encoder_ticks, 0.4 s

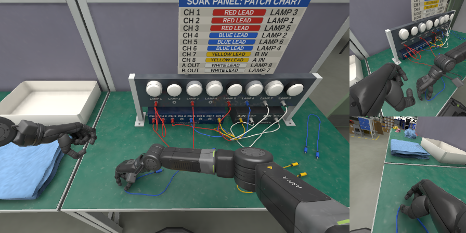R joints 52 1 -94 72 72 -33 11, 314 209 814, -36 21 -91, 47 88 2, 7, tips 20 31 125, 18 64 126, 6 44 70, -10 40 62, -21 39 55. L joints 31 89 -46 121 104 -39 12, 348 277 1029, -21 -46 -87, -95 31 6, 13, tips 18 -27 107, 17 -66 108, 7 -44 75, -10 -40 66, -22 -39 59. Torso joints 393. Base. Head 0 47. Camera 69 2 1485, 68 0 -73, 0 -100 0
2635,2064,984,2870,2865,1674,2178,7,20,31,125,18,64,126,6,44,70,-10,40,62,-21,39,55,2403,3056,1529,3419,3236,1600,2190,13,18,-27,107,17,-66,108,7,-44,75,-10,-40,66,-22,-39,59,393,0,0,2048,2048,2583

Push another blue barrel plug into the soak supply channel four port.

2627,2063,976,2857,2864,1673,2171,25,16,18,125,16,76,125,6,44,65,-10,40,59,-21,40,52,2403,3056,1529,3419,3237,1598,2191,13,18,-27,107,17,-66,108,7,-44,75,-10,-40,67,-22,-39,59,393,0,0,2048,2048,2582
